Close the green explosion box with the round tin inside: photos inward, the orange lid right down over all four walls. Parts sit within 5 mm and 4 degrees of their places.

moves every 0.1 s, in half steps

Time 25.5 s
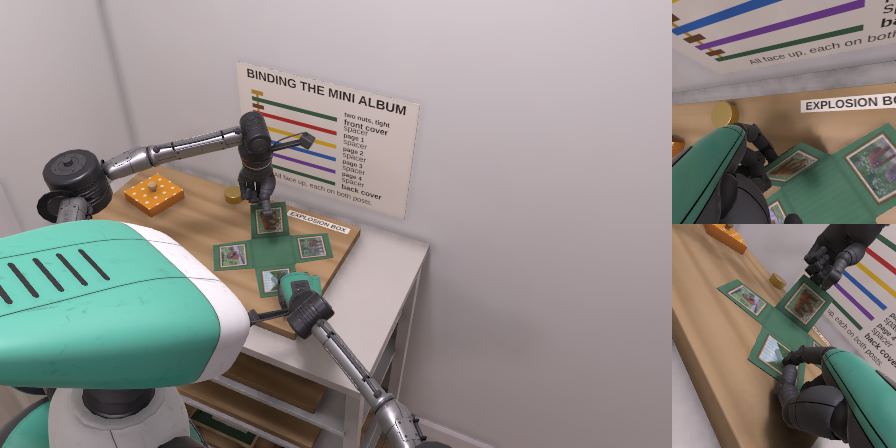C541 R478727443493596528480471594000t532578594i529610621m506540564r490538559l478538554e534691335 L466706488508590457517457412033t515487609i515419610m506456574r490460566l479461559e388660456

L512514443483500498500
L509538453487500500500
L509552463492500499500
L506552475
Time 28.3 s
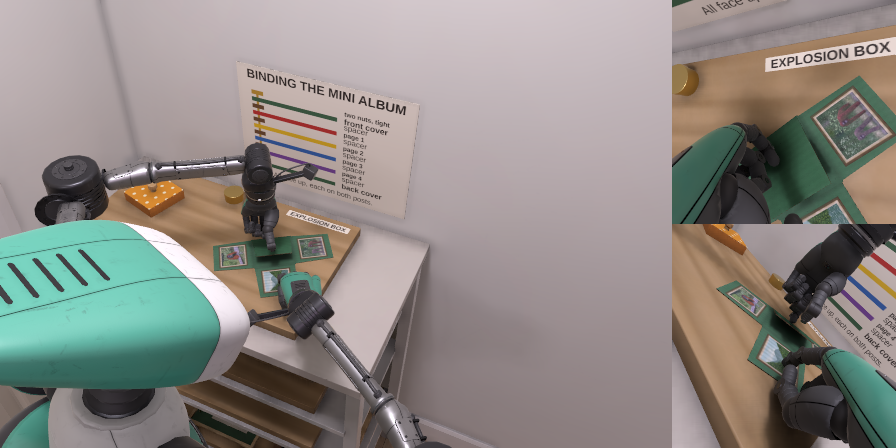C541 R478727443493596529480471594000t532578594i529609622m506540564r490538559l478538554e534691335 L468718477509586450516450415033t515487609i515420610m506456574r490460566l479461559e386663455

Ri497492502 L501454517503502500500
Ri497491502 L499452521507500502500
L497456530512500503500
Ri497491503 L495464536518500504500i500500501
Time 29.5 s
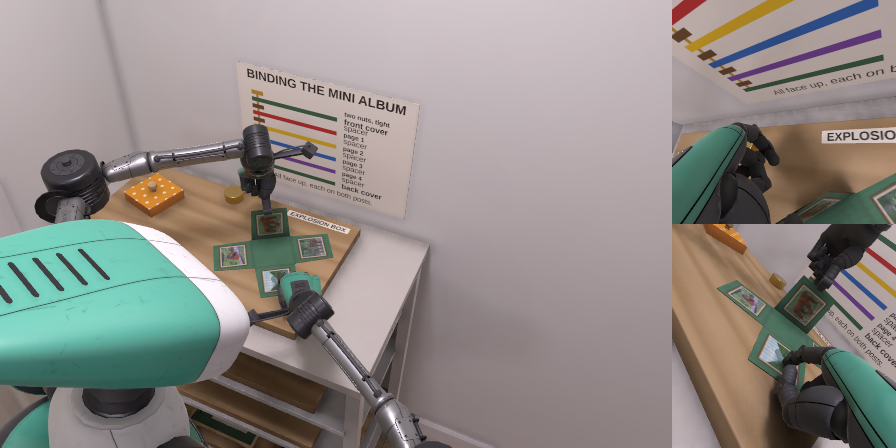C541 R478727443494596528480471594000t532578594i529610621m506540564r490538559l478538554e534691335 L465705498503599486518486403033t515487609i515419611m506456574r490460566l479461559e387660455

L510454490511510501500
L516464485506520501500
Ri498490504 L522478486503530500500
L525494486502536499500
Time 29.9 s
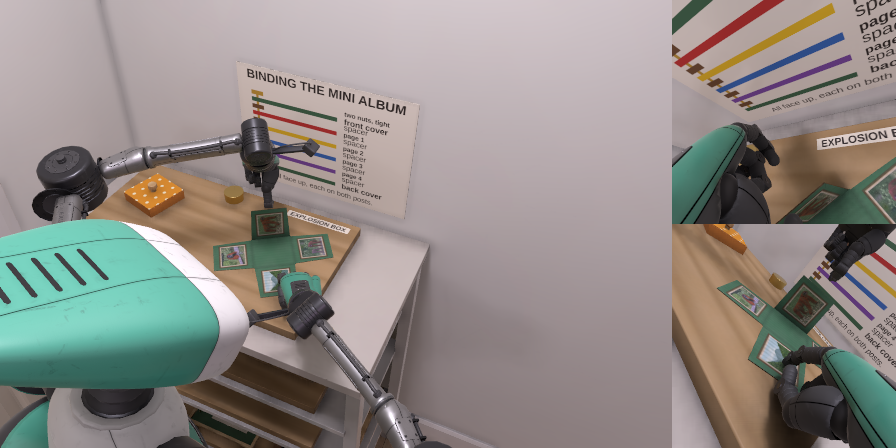C541 R478727443494596528480471594000t532578594i529610621m506540564r490538559l478538554e534691335 L468699495500600491501491400033t515487609i515419611m506456574r490460566l479461559e386658455

L527502487499538498500
L527502487498538497500
Ri498491503 L527502487499538498500
L526502488499538498500
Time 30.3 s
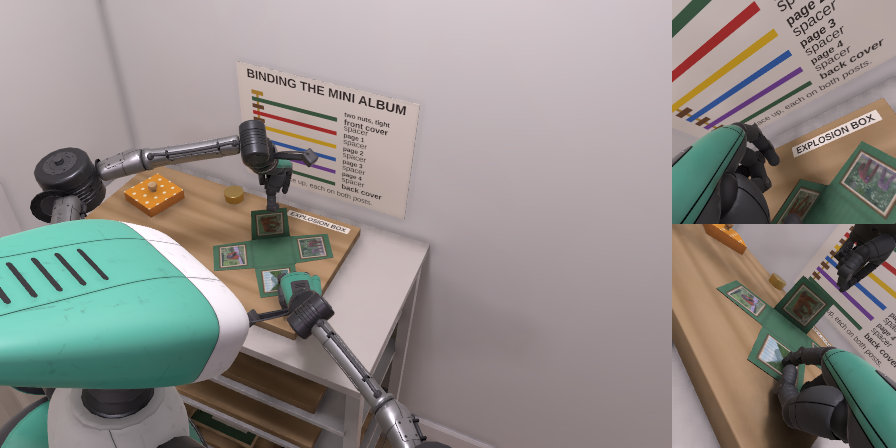C541 R478727443493596529480471594000t532578594i529610622m506540564r490538559l478538554e534691334 L474699492499600491474491404033t515487609i515419611m506456574r490460566l479461559e385659455

Ri497492503 L526502488499538498500
Ri497492502 L527502489498538497500
L526502488499538498500
L526502488499538498500
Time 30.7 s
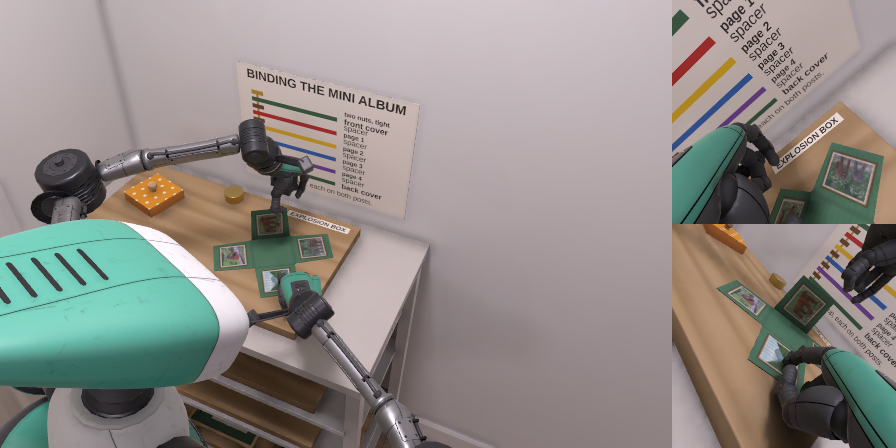C541 R478727443494596528480471594000t532578594i529610621m506540564r490538559l478538554e534691334 L479699489497600491449490415033t515487609i515419611m506456574r490460566l479461559e385660455

Ri497490503 L527502487499538498500e500494500
L527502487499538498500
L527500487499538498500
L526502488498538497500
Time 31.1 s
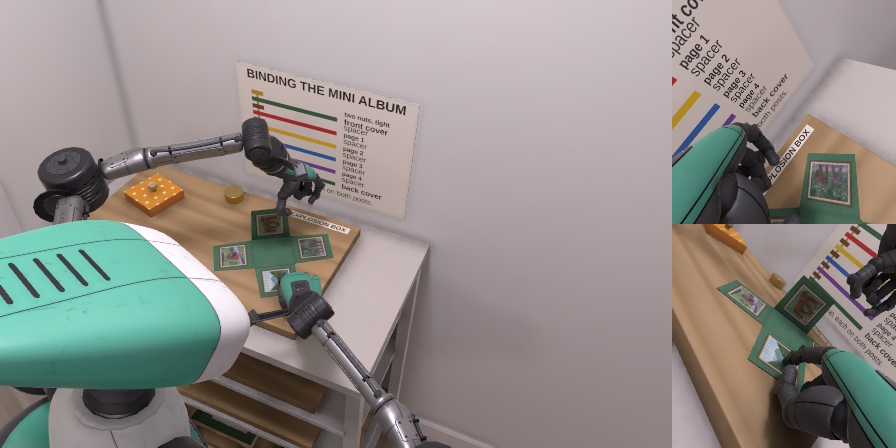C541 R478727443493596528480471594000t532578594i529610621m506540564r490538559l478538554e534691335 L484699486495600491427491432033t515487609i515419611m506456574r490460566l479461559e386659455

L526504488498538497500
L524508489499538498500
L524512492499538498500
L524516495499538498500
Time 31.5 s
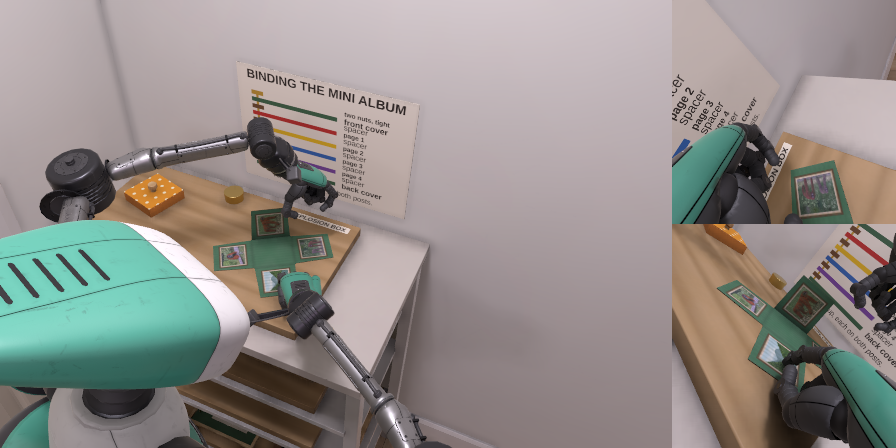C541 R478727443494596528480471594000t532578594i529610621m506540564r490538559l478538554e534691335 L489701484494600492411491454033t515487609i515419611m506456574r490460566l479461559e389660456

L522522496499538498500
L519530498499538498500
L517538502498538497500
L515544506498538497500
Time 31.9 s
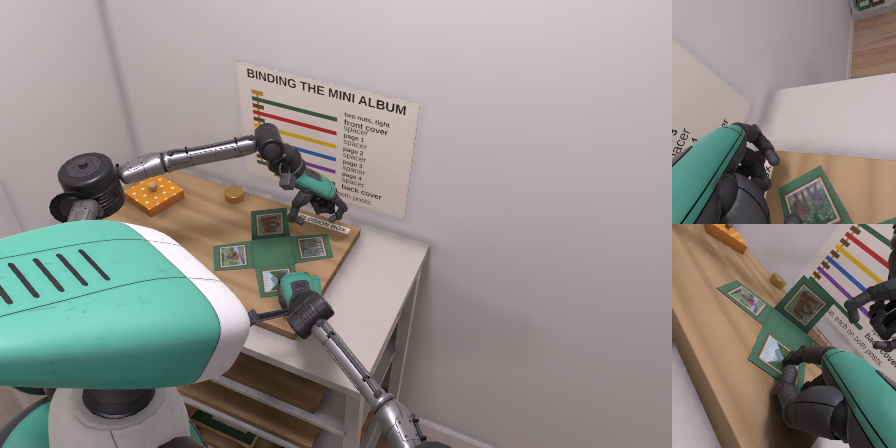C541 R478727443494596528480471594000t532578594i529610621m506540564r490538559l478538554e534691335 L493707483493600493402492480033t515487609i515419611m506456574r490460566l479461559e393663457

Ri498490504 L515552506500538497500e522514503
L513556507500536497500e525514503
L509556506499526498500
L505556504500514500500
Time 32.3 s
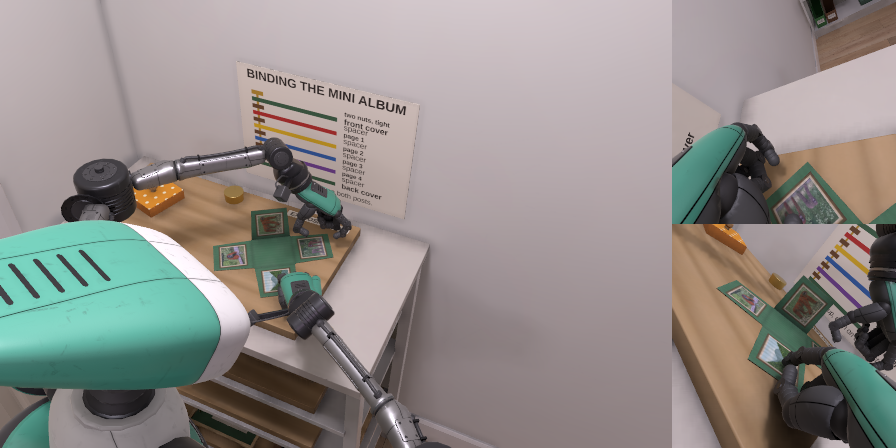C541 R478727443493596529480471594000t532578594i529610622m506540564r490538559l478538554e534691335 L495718484493600494400493502033t515487609i515419611m506456574r490460566l479461559e398666457

Ri498490503 L502544503
L500532503
Ri497491503 L500516503
Ri497490503 L501506502
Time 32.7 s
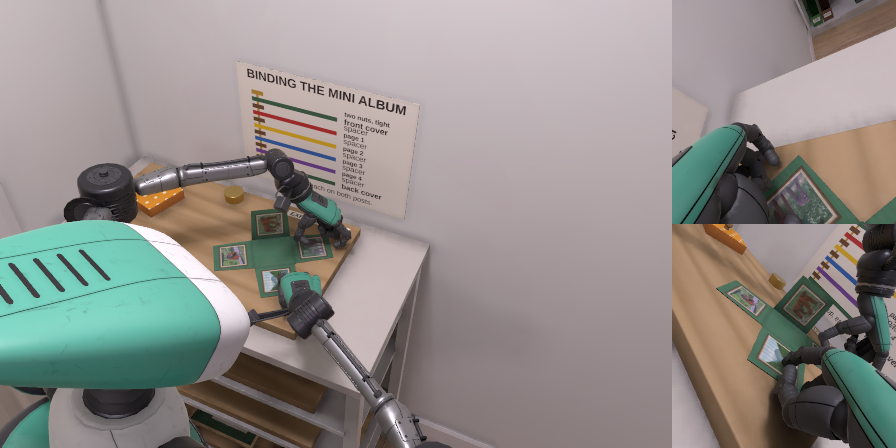C541 R478727443493596529480471594000t532578594i529610622m506540564r490538559l478538554e534691335 L495724485493600495400493503033t515487609i515419611m506456574r490460566l479461559e398668457

hold
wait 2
L498504504
L496506505
L496508505498498501500
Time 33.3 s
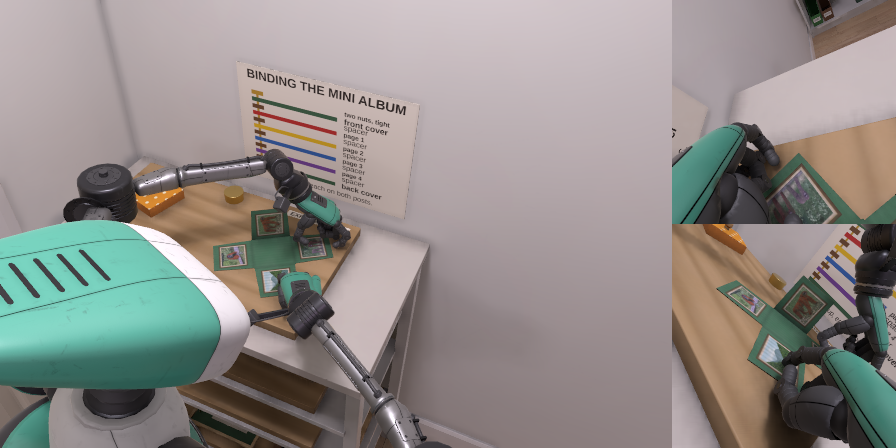C541 R478727443493596529480471594000t532578594i529610621m506540564r490538559l478538554e534691335 L494724485493600495400493503033t515487609i515419611m506456574r490460566l479461559e398669457

L498510504
Ri497491502 L500512503
L501512502
L501502502
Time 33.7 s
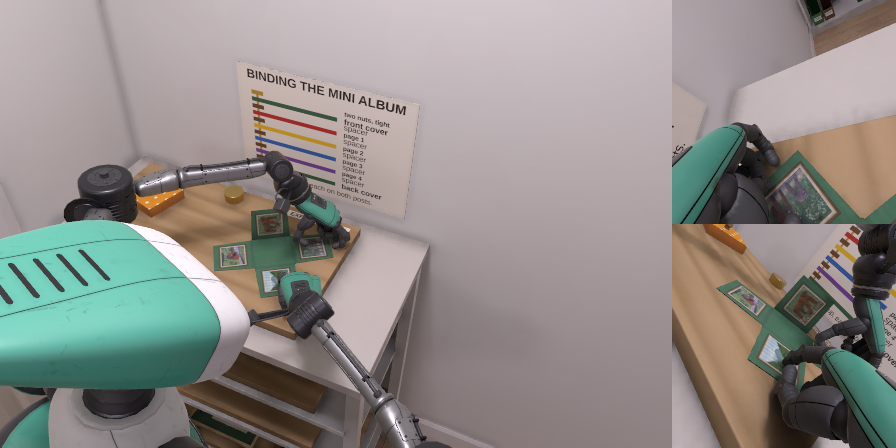C541 R478727443494596528480471594000t532578594i529610621m506540564r490538559l478538554e534691335 L494725485493600495400493502033t515487609i515420610m506456574r490460566l479461559e398669457

Ri497490503
Ri497489503
hold
Ri497489504
Ri498489504
hold
L497502500502500499500
Ri498490504 L493502498500500497500
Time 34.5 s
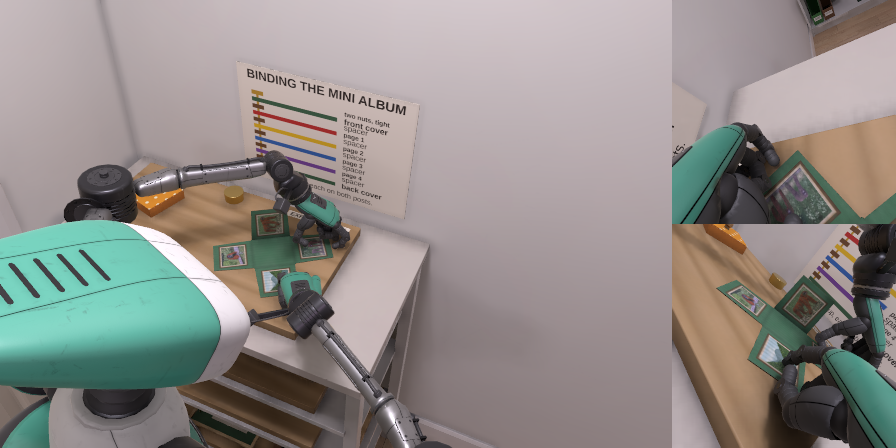C541 R478727443494596528480471594000t532578594i529610621m506540564r490538559l478538554e534691335 L494725485493600495400493502033t515487609i515420611m506456574r490460566l479461559e398669457

Ri497490504 L490502497
L490502500i500500499
L493502500502500499500
hold
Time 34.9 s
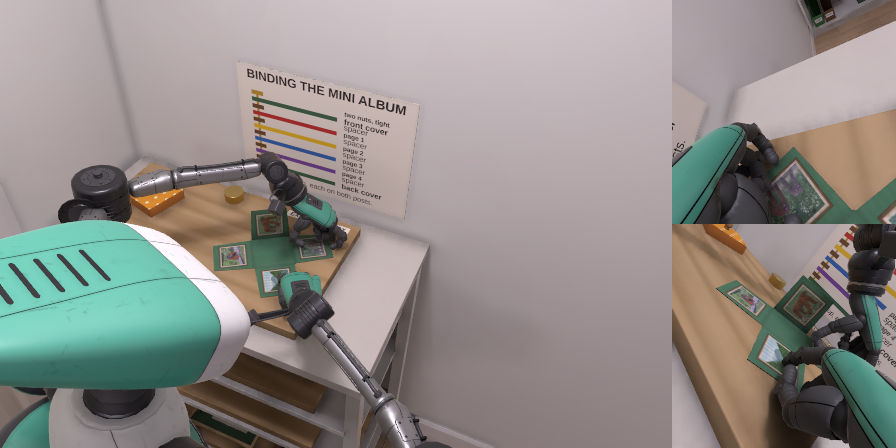C541 R478727443493596528480471594000t532578594i529610622m506540564r490538559l478538554e534691335 L492725485494600495400494502035t515487609i515417610m506456574r490460566l479461559e395669457

Ri497490503 L498490501500500503500i500503500
L498478501i500504500
L496464501498500507500
L490456500499500508500i501505499
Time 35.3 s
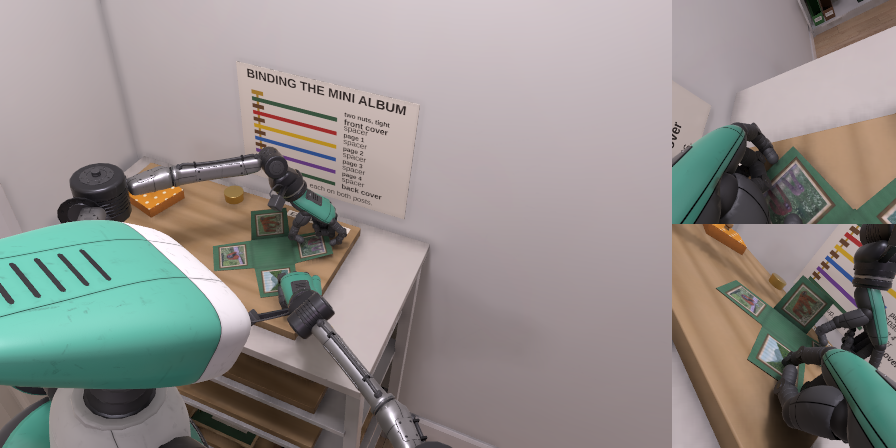C541 R478727443493596529480471594000t532578594i529610621m506540564r490538559l478538554e534691335 L492721484492600495400492502035t515487609i515416611m506456574r490460566l479461559e395668457

L480448497499500511500i501506499
L469446496499500511500i501506499
L469456496497502510500i501507499
L473470498497502510500i501507499
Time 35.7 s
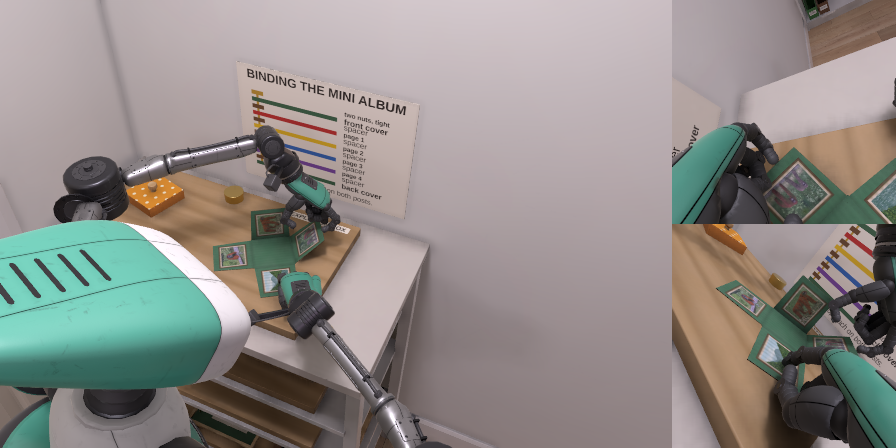C541 R478727443493596528480471594000t532578594i529610621m506540564r490538559l478538554e534691335 L487710483486599494401486502034t515487609i515418610m506456574r490460566l479461559e394664457

L496486501499496508500i501506500
L524496505502492509500
L546520508503488510500e554492504
L555546506504484512500i499497501e560498502
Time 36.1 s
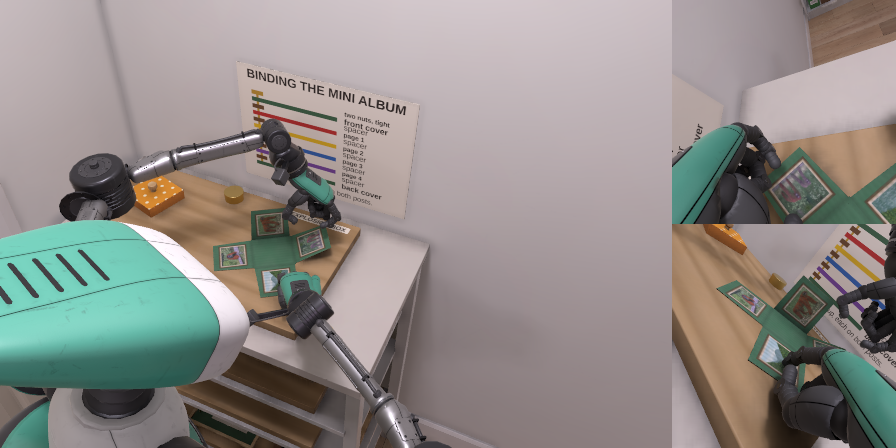C541 R477727443494596528480471594000t532578594i528610621m506540564r490538559l478538554e534691335 L490709484480598494402480497031t515487609i516424610m506456574r490460566l479461559e399663457

L540564502505482514500i499496501e546506500
L514566499507482515500e524510499
L485532494505486514500i500498500
L464486492503490513500
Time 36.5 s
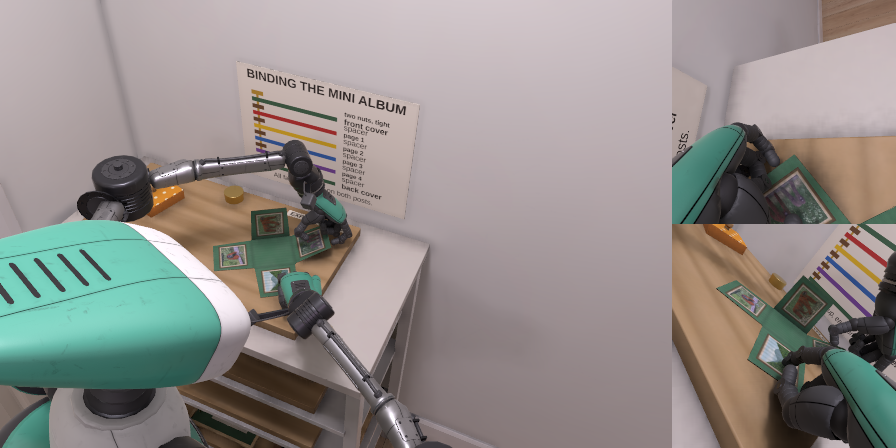C541 R478727443493596528480471594000t532578594i529610621m506540564r490538559l478538554e534691335 L493720483471595494406470485033t515487609i515420611m506456574r490460566l479461559e405664457

L453450491501494512500
L450438490499498511500
L446444491497500515500
L437458490496500518500
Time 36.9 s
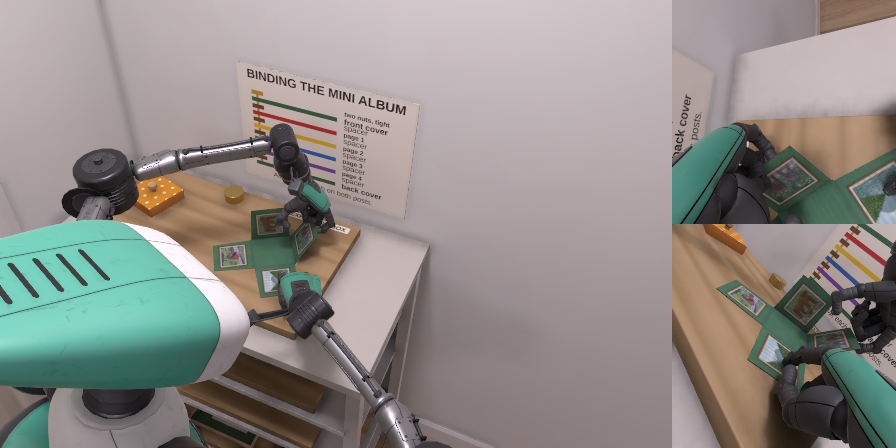C541 R478727443494596528480471594000t532578594i529610621m506540564r490538559l478538554e534691335 L482709481463593493409462482034t515487609i515419611m506456574r490460566l479461559e399660457

Ri498490502 L436482489496500518500
L438506492495500516500
L448532492495500514500
Ri497489503 L458548494497500510500e472506496
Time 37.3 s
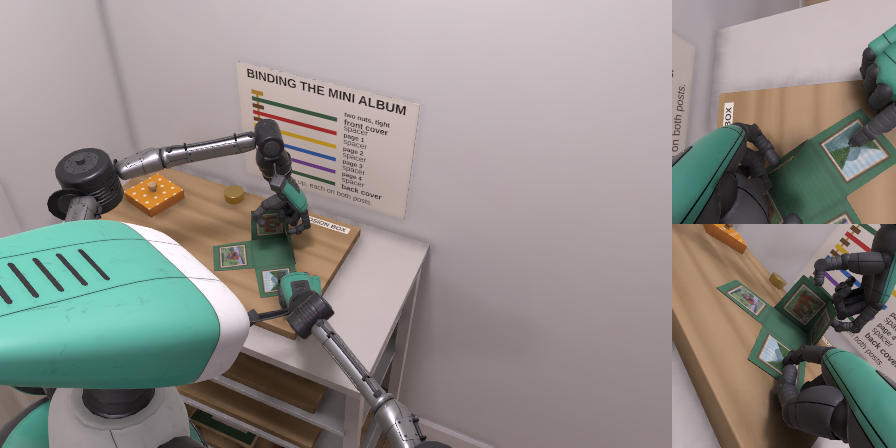C541 R478727443494596528480471594000t532578594i529610620m506540564r490538559l478538554e534691335 L469709479453588491414452483034t515487609i515419611m506456574r490460566l479461559e392660456

L471552495
L482546496
Ri497488504 L489540499
L494530499
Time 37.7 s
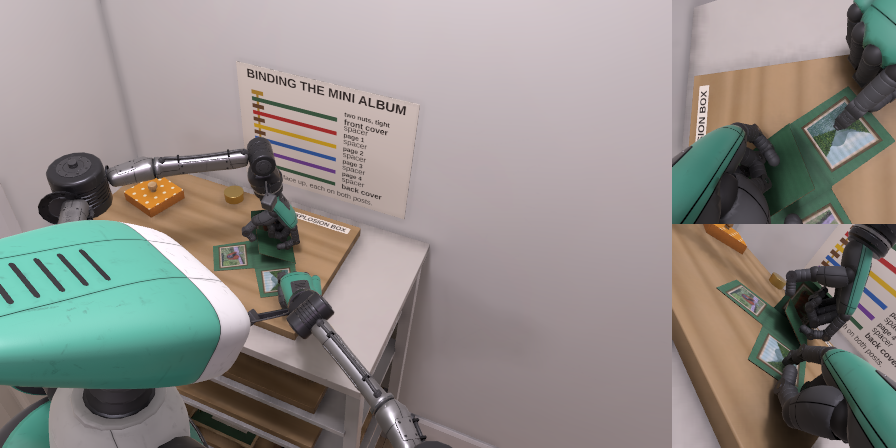C541 R478727443494596528480471594000t532578594i529610620m506540564r490538559l478538554e534691335 L464718477451587490415450483033t515487609i515420610m506456574r490460566l479461559e388662456

L498518501
hold
Li499500500
Ri498488504
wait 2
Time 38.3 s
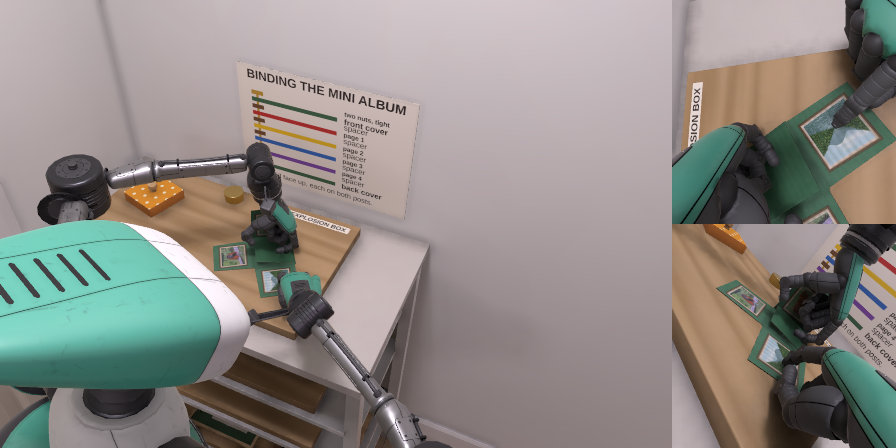C541 R478727443494596528480471594000t532578594i529610621m506540564r490538559l478538554e534691335 L464720477451587491415451483033t515487609i515420610m506456574r490460566l479461559e387663456

Ri497489504
hold
hold
Li500499500
Li499499500
hold
Ri498490504
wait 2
Ri498491503 L505484504
Ri498490503 L509466506
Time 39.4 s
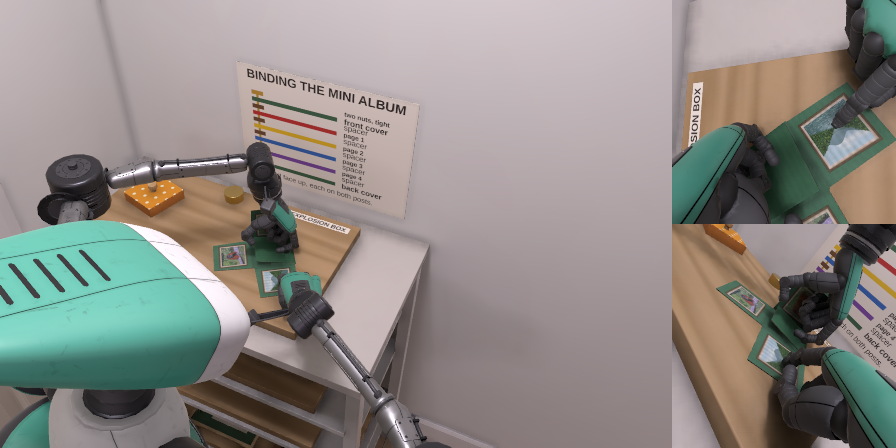C541 R478727443493596529480471594000t532578594i529610622m506540564r490538559l478538554e534691335 L464719477451587491415450483033t515487609i515420610m506456574r490460566l479461559e387663456

L516452505500500497500
L521452504501500494500i500501500
Ri497491503 L529456505501500489500
L534464509502500483500
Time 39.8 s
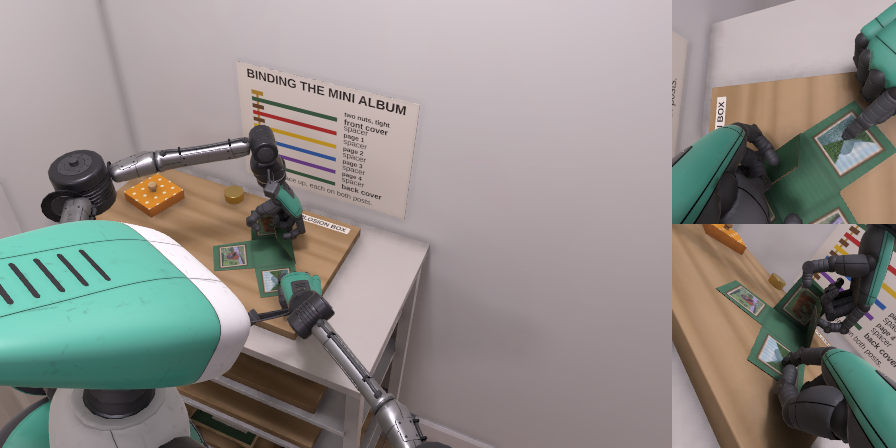C541 R478727443493596529481471594000t532578594i529610622m506540564r490538559l478538554e534691335 L469709478455589491413454483033t515487609i515420610m506456574r490460566l479461559e390661456

Ri497491502 L541474511505500476500
L547484512505500474500
L549498511505500474500
Ri498490503 L547506509505500476500e503500500
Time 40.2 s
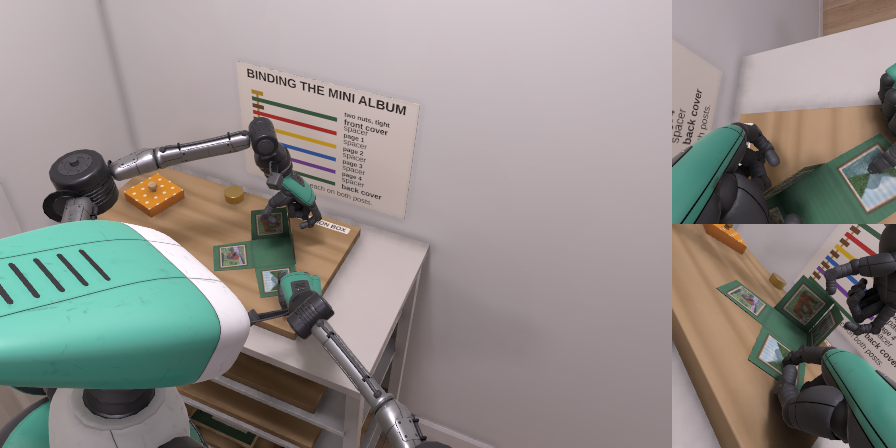C541 R478727443494596528480471594000t532578594i529610621m506540564r490538559l478538554e534691335 L478706480471596494406471482033t515487609i515420610m506456574r490460566l479461559e390661456

L544512509504500479500
L540510510504500482500
L532504508503500485500
L523488507502500486500
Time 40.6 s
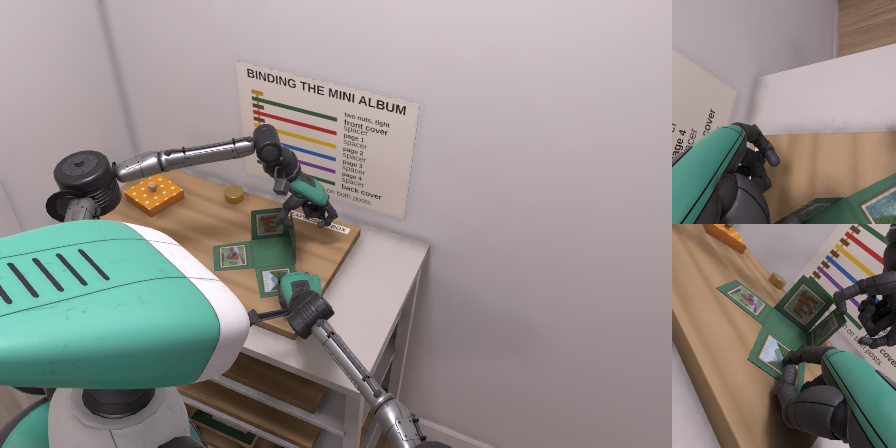C541 R478727443494596528480471594000t532578594i529610621m506540564r490538559l478538554e534691335 L487707482484599497403484481033t515487609i515420610m506456574r490460566l479461559e392661456

L501466502502500486500
L475450497503498488500
L439462489503500488500
Ri497489504 L408484482501500489500
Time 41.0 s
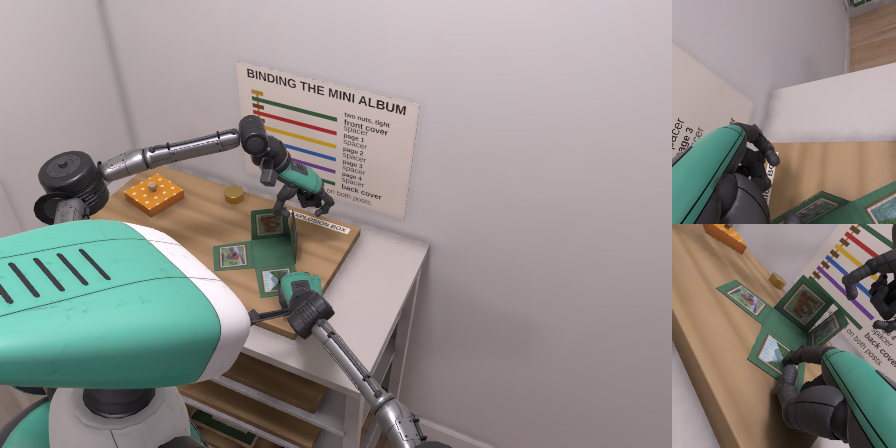C541 R478727443493596528480471594000t532578594i529610621m506540564r490538559l478538554e534691335 L483699481494600499402494481033t515487609i515420610m506456574r490460566l479461559e383661454

L391500480501500489500
L389502479500500487500
L390506478500500487500
L393512479500500490500e398518422
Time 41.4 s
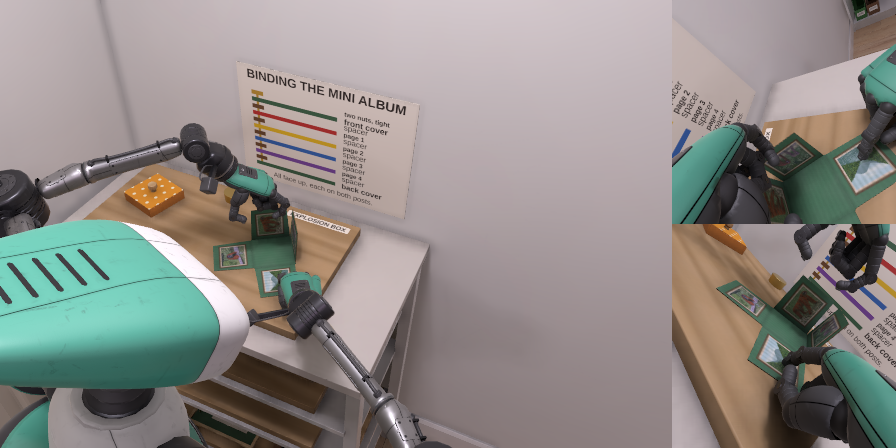C541 R478727443493596528480471594000t532578594i529610621m506540564r490538559l478538554e534691335 L460699477503600501402503480033t515487609i515420610m506456574r490460566l479461559e359664443

L405536482500502493500e417520425
L423564486499502496500e439516433
L448578492e457510450
L469580496
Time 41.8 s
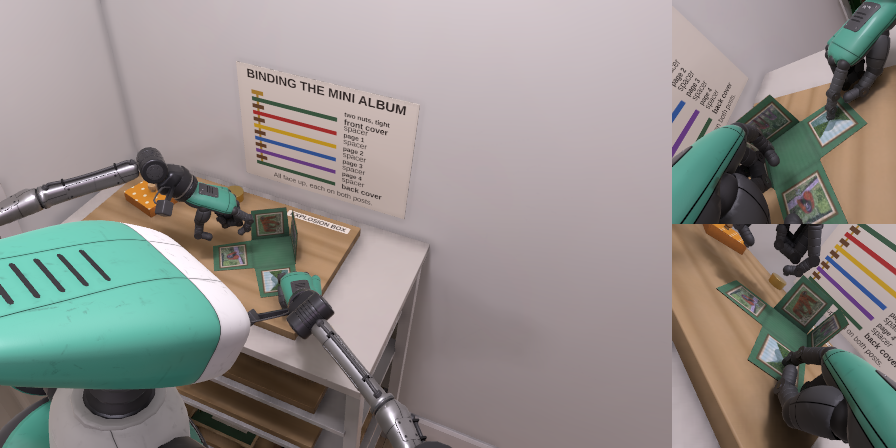C541 R478727443494596528480471594000t532578594i529610622m506540564r490538559l478538554e534691335 L444710473507600502402507481033t515487609i515420610m506456574r490460566l479461559e345668429

L487568500
L497556500
Ri497489503 L501542502
L501532502
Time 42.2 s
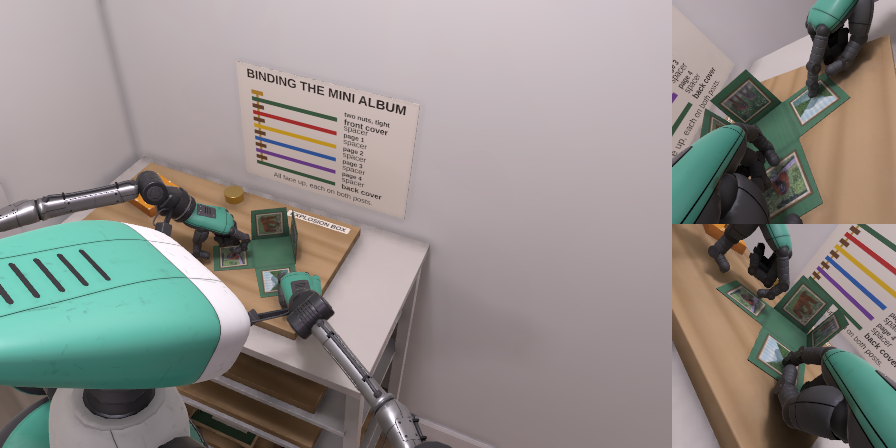C541 R478727443493596528480471594000t532578594i529610621m506540564r490538559l478538554e534691335 L442722473507600502402507481033t515487609i515420610m506456574r490460566l479461559e344667428

L501518502
Ri498490503
hold
hold
L500504503
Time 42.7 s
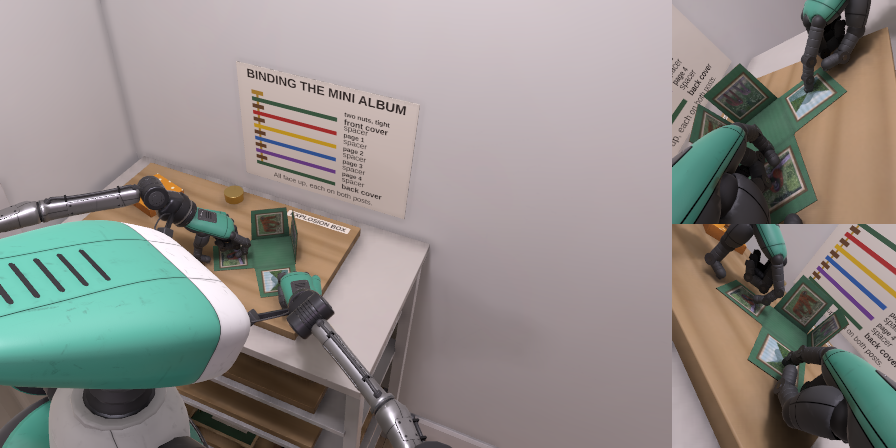C541 R478727443494596528480471594000t532578594i529610621m506540564r490538559l478538554e534691335 L442724473507600502402507481033t515487609i515420610m506456574r490460566l479461559e344667428

L501508504499500498500
L501510504
L502510503
L501512502
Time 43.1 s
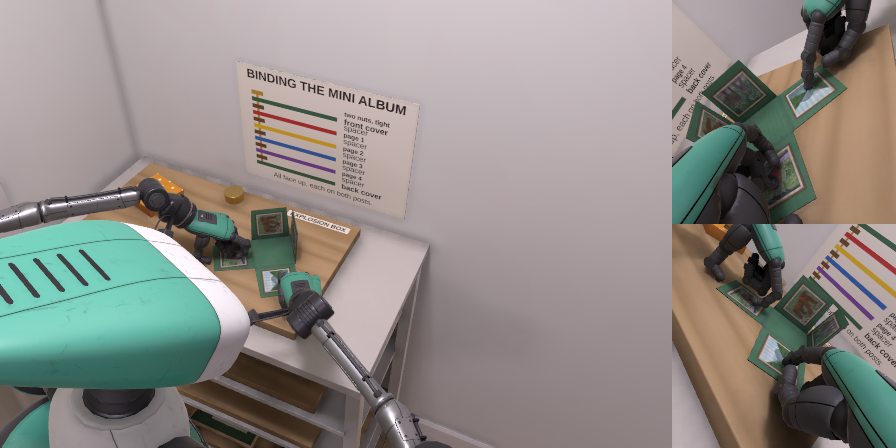C541 R478727443494596528481471594000t532578594i529610621m506540564r490538559l478538554e534691335 L442725473507600501402507481033t515487609i515420610m506456574r490460566l479461559e344667428

L501500502
hold
hold
hold
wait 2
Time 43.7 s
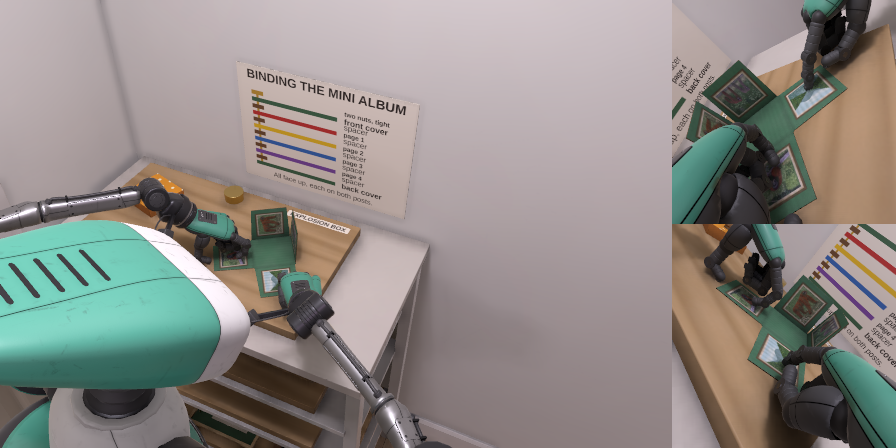C541 R478727443494596528481471594000t532578594i529610621m506540564r490538559l478538554e534691335 L442725473507600501402507481033t515486609i515420610m506456574r490460566l479461559e344667428

L506502501
L510502503501500502500
L512502503500500503500
L511502504
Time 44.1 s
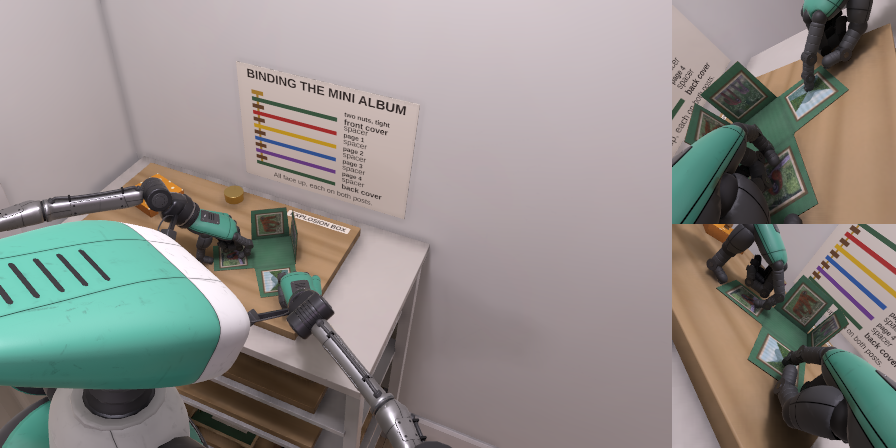C541 R478727443494596528481471594000t532578594i529610621m506540564r490538559l478538554e534691335 L444725473506600502402507481033t515487609i515420610m506456574r490460566l479461559e345667430

hold
L504500502
L504490502502500499500
Ri498489504 L504476502502500496500
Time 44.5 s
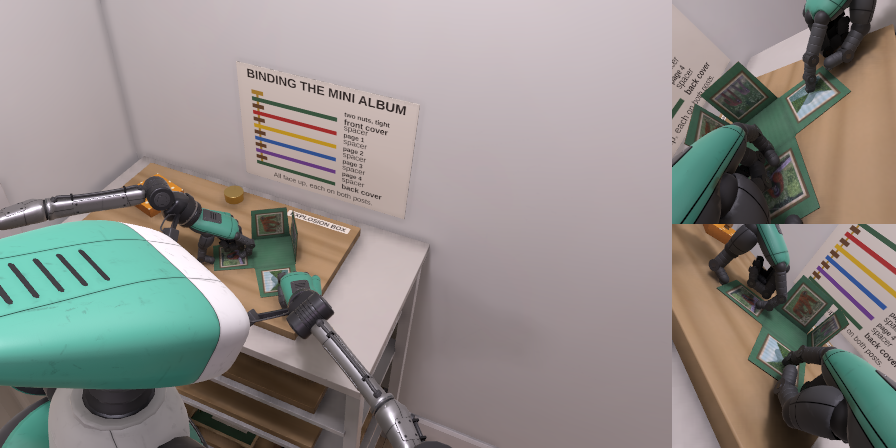C541 R478727443494596528481471594000t532578594i529610621m506540564r490538559l478538554e534691335 L445725474506600501402506481034t516488610i515420610m506456574r490460566l479461559e346667430

L508462501502500493500
L512452503501500492500
L523446507500500490500
L532446508501500489500t500498499
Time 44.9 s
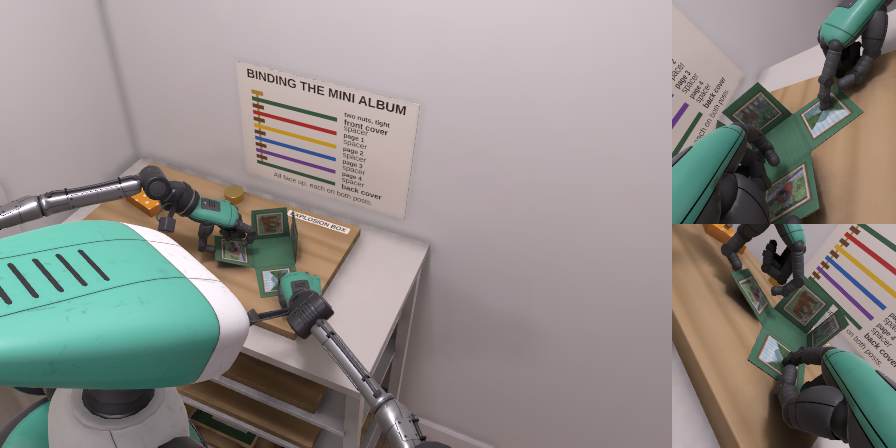C541 R478727443494596528481471594000t532578594i529610622m506540564r490538559l478538554e534691335 L447715474512599503403512481035t515488610i515420610m506456574r490460566l479461559e345667429

L533458507503500490500
Ri498490503 L524470505501500492500
L498486501500500493500t500498500
L472498496500500493500
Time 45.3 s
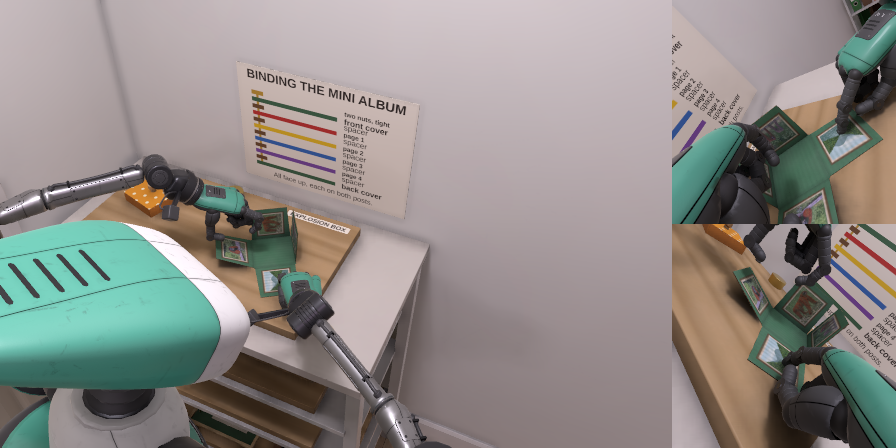C541 R478727443493596528481471594000t532578594i529610621m506540564r490538559l478538554e534691335 L451708475518598504403518481033t515486609i515420610m506456574r490460566l479461559e346667430

L454526492501500492500t500500501e466512453
L451552492501500489500t500501500e463518445
L472566496502500486500
L498558501503500485500
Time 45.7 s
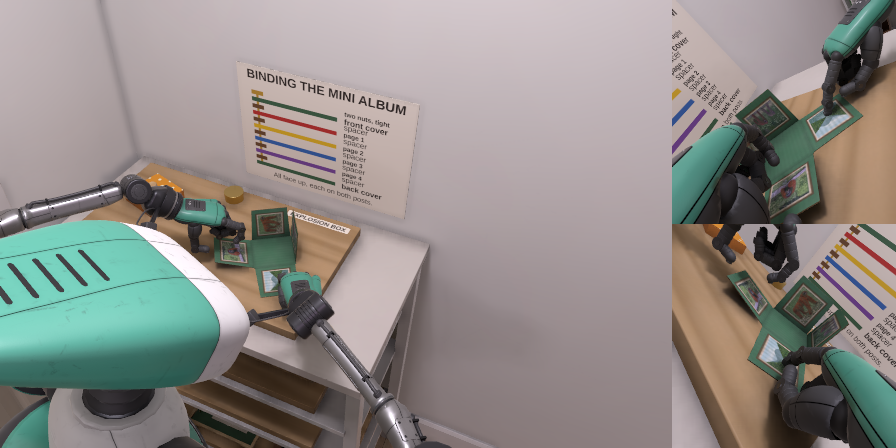C541 R478727443494596528481471594000t532578594i529610621m506540564r490538559l478538554e534691335 L442717473525597505405526481033t515486609i515420610m506456574r490460566l479461559e340670421

L525518506503500488500
L542472508501500489500
L551442511503500488500i500499500
L554436511503500485500
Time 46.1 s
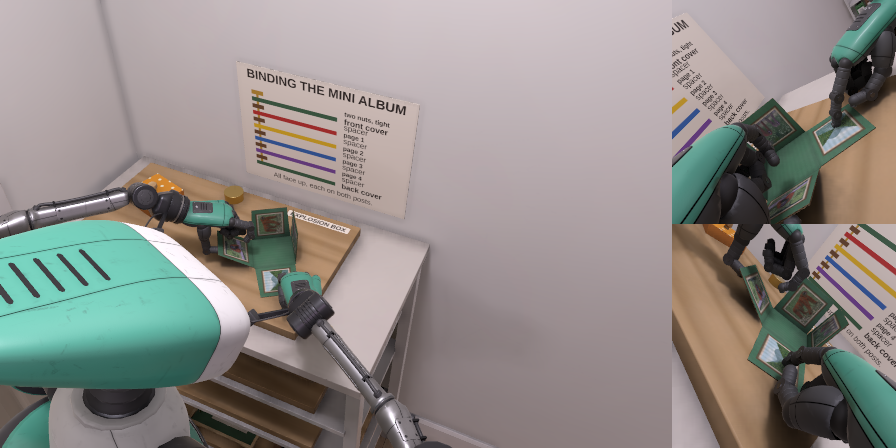C541 R478727443494596528481471594000t532578594i529610621m506540564r490538559l478538554e534691335 L450714475534594507408535482034t515487609i515420610m506456574r490460566l479461559e341670424

L558446513504500479500
L561462514504500472500
L561490514505500474500
Ri498490503 L558514513504500479500
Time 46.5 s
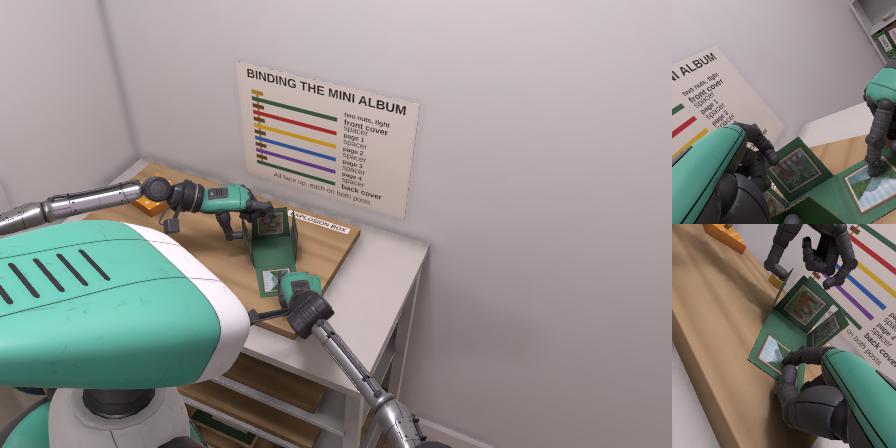C541 R478727443494596528481471594000t532578594i529610621m506540564r490538559l478538554e534691335 L462706477549587510415550483034t515487609i515419610m506456574r490460566l479461559e346670430

L551538511
L541550511
L530550507
L519542505t501500501
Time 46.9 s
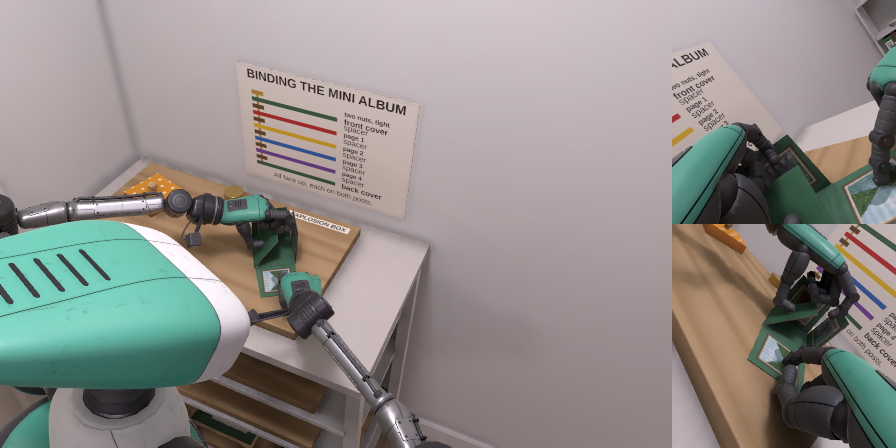C541 R478727443494596528481471594000t532578594i529610621m506540564r490538559l478538554e534691335 L471714479553584510417554484034t515487609i515419610m506456574r490460566l479461559e352670437

L510534503502500499500
L507526502
L506516501
hold
